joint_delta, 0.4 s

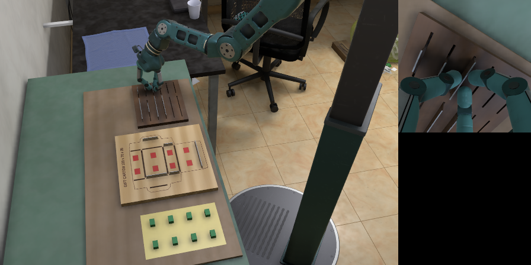R joints 7 27 62 31 -63 125, 578 -11 42, 0 0 -100, -77 -64 0, 11, tips 0 -13 153, 12 7 153, -12 7 153. Torso joints 766. Base. Camera -134 980 1016, 33 -62 -71, -89 -46 0

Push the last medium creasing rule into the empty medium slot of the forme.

R500500500500500500489t500503499i492496499m503498499 B500500500
